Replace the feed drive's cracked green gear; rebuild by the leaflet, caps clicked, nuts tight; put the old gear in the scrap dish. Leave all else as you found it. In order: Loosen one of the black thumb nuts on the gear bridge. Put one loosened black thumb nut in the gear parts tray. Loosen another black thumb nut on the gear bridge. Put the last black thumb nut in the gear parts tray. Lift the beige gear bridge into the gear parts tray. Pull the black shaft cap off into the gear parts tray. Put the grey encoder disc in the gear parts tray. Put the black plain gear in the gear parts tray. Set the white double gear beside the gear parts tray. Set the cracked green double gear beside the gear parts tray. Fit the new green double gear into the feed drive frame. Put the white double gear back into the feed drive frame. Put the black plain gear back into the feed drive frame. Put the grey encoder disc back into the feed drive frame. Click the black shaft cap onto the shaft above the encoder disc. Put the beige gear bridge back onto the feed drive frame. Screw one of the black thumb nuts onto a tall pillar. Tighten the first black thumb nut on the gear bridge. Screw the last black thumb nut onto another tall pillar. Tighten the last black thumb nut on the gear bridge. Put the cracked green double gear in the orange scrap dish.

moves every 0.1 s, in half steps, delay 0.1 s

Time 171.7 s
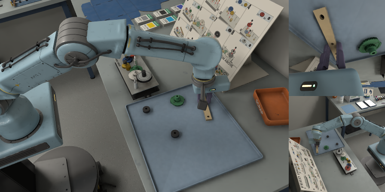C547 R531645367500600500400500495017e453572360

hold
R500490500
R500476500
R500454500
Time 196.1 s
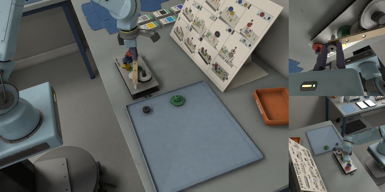C547 R476629414500600500493500400023e404539420

R500502491
hold
hold
R500500500
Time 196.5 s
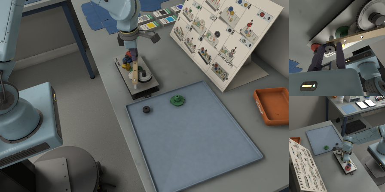C547 R475629412500600500493500400033e404539419

R500500500500494500500
R504500500500462500500
R511500500500428500500
R514500504500402500500
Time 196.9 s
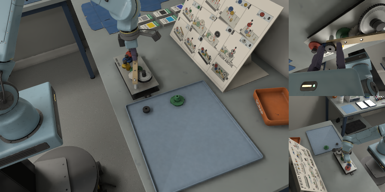C547 R477629412500600500521500402033e406538416

R512500507500388500500
R511500509500382500500
R510500511500382500500
R507500514500382500500
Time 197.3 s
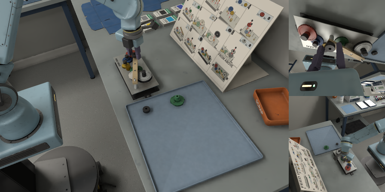C547 R479629414500600500588500453033e410536408

R504500515500382500500
R501500518498382499500
R497500516498380499500
R492500514500380500500
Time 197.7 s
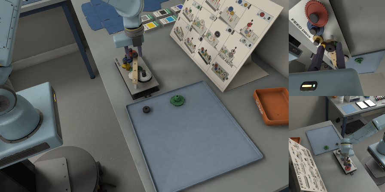C547 R479629418500600500592500539033e412535402

R491500511500380500500
R487500510498380499500
R486500507498382499500
R485500504500380500500
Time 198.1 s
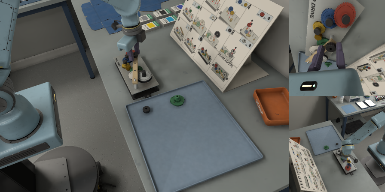C547 R477629420500600500527500596033e413533395

R485500500500382500500
R485500495498382499500
R485500494498386499500
R488500493500386500500
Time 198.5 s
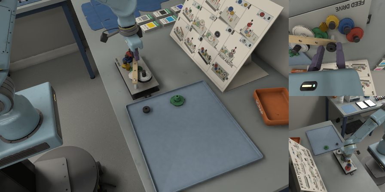C547 R473629419500600500443500582033e414532389

R491500490500386500500
R493500486500388500500
R496500485498392499500
R500500485498392499500
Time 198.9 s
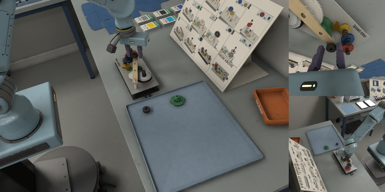C547 R472629417500600500401500513033e415532382

R501500487500392500500
R504500486500392500500
R507500488500392500500
R509500489500392500500
